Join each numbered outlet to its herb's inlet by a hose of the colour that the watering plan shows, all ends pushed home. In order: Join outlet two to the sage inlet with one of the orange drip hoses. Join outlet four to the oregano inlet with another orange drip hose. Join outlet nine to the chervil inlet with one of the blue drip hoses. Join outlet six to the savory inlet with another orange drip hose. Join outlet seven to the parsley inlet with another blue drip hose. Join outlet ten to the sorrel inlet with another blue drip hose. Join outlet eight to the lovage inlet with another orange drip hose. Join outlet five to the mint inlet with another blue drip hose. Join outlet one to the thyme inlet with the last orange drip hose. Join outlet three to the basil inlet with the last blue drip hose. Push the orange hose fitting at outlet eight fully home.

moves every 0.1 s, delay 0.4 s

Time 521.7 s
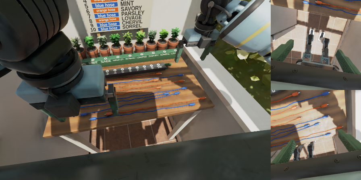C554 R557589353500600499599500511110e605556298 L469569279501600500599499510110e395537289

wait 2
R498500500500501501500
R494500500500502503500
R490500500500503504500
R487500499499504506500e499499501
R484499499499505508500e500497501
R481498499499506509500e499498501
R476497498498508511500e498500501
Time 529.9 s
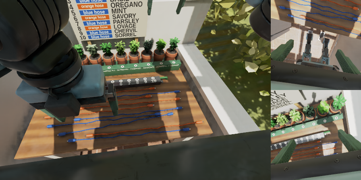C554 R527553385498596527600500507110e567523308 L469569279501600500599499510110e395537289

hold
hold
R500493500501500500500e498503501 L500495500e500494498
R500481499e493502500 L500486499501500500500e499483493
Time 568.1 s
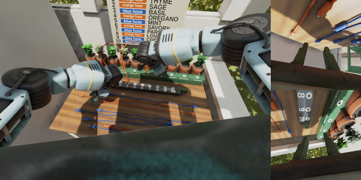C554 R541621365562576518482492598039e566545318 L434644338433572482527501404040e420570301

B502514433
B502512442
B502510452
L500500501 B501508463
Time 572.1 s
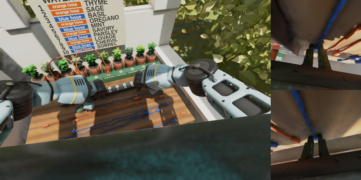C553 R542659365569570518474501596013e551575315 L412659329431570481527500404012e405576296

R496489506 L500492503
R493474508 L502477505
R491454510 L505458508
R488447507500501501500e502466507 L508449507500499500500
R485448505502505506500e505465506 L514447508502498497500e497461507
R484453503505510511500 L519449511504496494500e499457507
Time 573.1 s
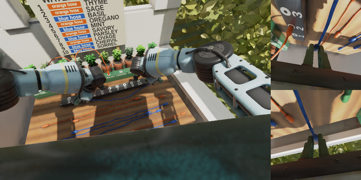C553 R536636368566573519476497597012e554560318 L416638332434573482528501404012e401562297

R483479495504518517500 L538479512508489479500e496494498
R482477495504518517500 L538478514507488479500
R482478494503519517500 L538479513507487480500
R481480494503519516500 L539480513506487481500
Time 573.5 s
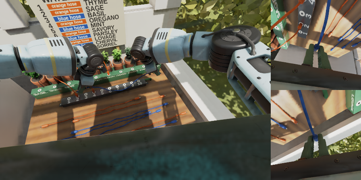C554 R530622368550586514501484599012e562551318 L429620337453587485540506408012e399548297

R479481495505519515500 L539480515507487481500
R478483496506520515500 L538481517508486481500
R477487498506520515500 L534486523509486482500
R475492501507519514500 L530490530510485484500
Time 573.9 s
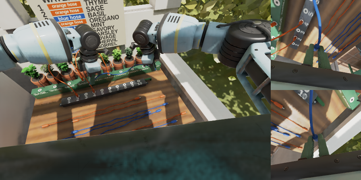C554 R522612366529595509532482593012e568547318 L446611342484598489557500418012e398546297

R476501505509519514500e502502500 L524498535512485485500
R478508509510518514500 L517504539513486485500
R481513510511518514500 L511509542514486485500
R484517511511518514500 L507513544514486486500
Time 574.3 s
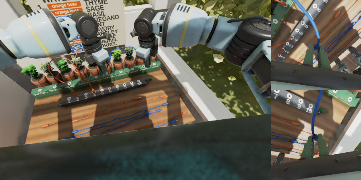C554 R512605365510599512562484577012e571546317 L462602350513599500571491430012e398547297

R486522512511518514500 L506519548513487489500
R486528513512517514500 L506526552512490492500
R486540514515512513500 L505536548514495498500
R486549513519507511500e498535496 L504544539517498503500e525523504
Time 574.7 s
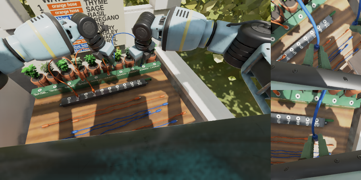C554 R503607368496597526583489555012e572549317 L470603366533592522582484445012e400553298

R489552509519503508500e497538494 L502548526518499506500e518523500
R492549505517500506500e497539491 L500546516517500506500e513524497
R496541503512500504500e497532491 L500539509512501504500e512522497
R498531501507500502500e496523494 L500530506506500503500
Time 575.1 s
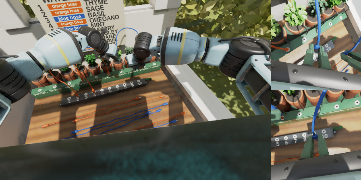C554 R497620374486588546595499532012e573559316 L473613387539582542587482454012e409563300

R499516501e497511497 L500517503503500502500
R500506500 L500507500
R500500500
hold
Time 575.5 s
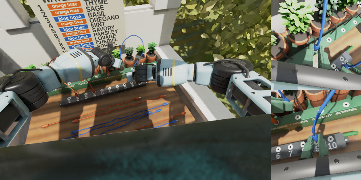C554 R493640377480573565595500530012e571574313 L474632395534572560588498452012e415573299

hold
hold
hold
hold
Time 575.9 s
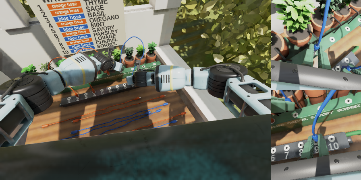C554 R493644377479571567595500530012e570577312 L474636396533571562588500452012e417575299

hold
R499502499 L499502499
R497503499 L497503498
R496504498 L496505498500500499500
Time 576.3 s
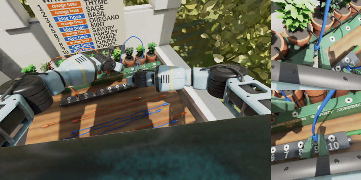C554 R493644377479571567595500530012e570577312 L474636396533571562588500452012e417575299

R497505498 L497505498
R498506499 L498505499
R499505500 L499505499
R499505500 L499506500
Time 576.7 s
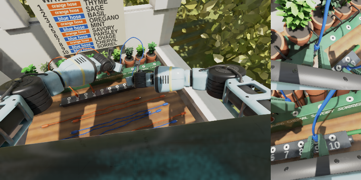C554 R492645377479571567595500530012e570577312 L474637395533571562588500452012e417575298

R500506500 L500506500
R500506500 L501506500
R500506500 L500506500
R500507499 L500507500
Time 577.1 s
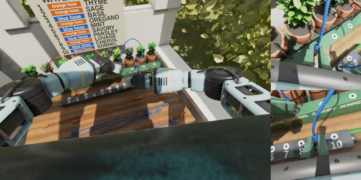C554 R491647376479571567595500530012e569579312 L473639395534571562588500452012e416577298

R500508499 L500508500
R500509499 L500509500
R500510499499500499500 L500510500
R500511499 L500512500
